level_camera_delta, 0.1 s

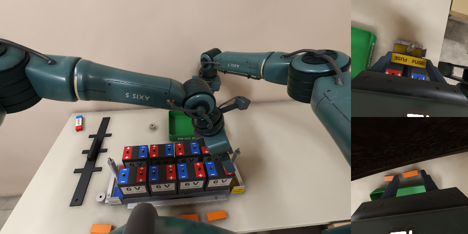R 118 417 583, -3 97 23, 100 1 7, 57. L 135 362 256, 45 89 3, 8 0 -100, 87. Base. Head -10 42. Camera 485, 0 67 74, 100 0 0

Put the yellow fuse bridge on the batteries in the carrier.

R500500500 L500501500500500500490 B500500500
